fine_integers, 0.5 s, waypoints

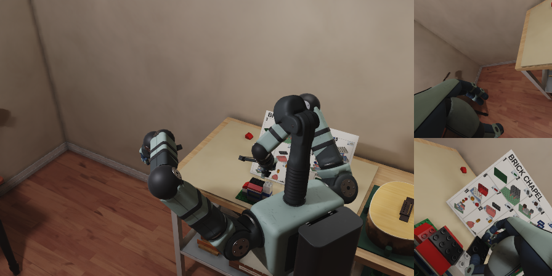R 425 -185 155, 1 0 -100, 51 -86 0, 17, tips 14 18 92, 15 58 92, 5 38 53, -8 36 48. L 512 273 331, 0 0 -100, -100 8 0, 45, tips 13 -11 104, 20 -68 105, 5 -68 105, -8 -34 55. Base. Camera -671 702 1335, 71 -40 -58, -50 -87 -2
42510,-18545,15450,30282,8302,96,1654,1435,1849,9153,1508,5750,9172,546,3774,5286,-830,3563,4783,51162,27312,33132,-21277,23073,21,4478,1284,-1068,10417,1977,-6788,10521,479,-6824,10527,-831,-3355,5536,0,0,0

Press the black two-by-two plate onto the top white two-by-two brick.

41263,-18564,13478,30453,7871,54,137,1483,2667,8860,1608,4923,8849,546,3776,5277,-828,3566,4775,51237,27330,33121,-21271,23066,30,4507,1295,-991,10417,1974,-6837,10519,476,-6831,10524,-833,-3354,5547,3,-12,1
